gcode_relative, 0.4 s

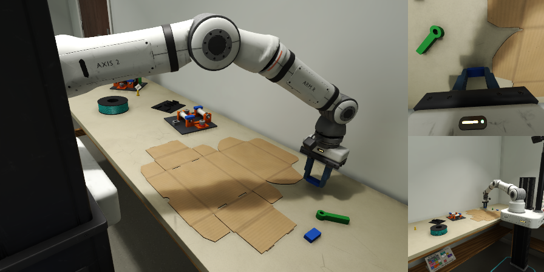R -269 -653 859, 1 0 -100, 100 3 1, 38. Base. Camera -512 -5 1294, 67 -58 -46, -63 -77 5

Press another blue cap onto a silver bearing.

G91 G1 X89.0 Y-6.1 Z15.6 A-0.3 B0.1 C13.6 S0.0
